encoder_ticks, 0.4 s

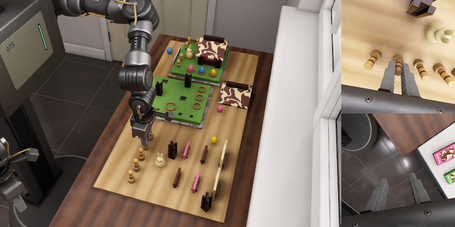R joints 143 67 -130 139 -83 20 -94, 339 -415 210, 0 0 -100, 94 -34 0, 40. L joints 98 -5 -113 80 -68 12 -2, 524 -8 58, 0 0 -100, 4 -100 0, 12. Torso joints 748. Camera 857 -702 1006, -22 65 -73, 94 33 0
3680,2811,570,3631,1103,2279,984,40,3162,1995,758,2957,1278,2186,2021,12,748

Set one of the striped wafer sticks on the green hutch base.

3680,2810,570,3632,1103,2280,985,40,3214,2016,785,2977,1247,2225,2015,12,748
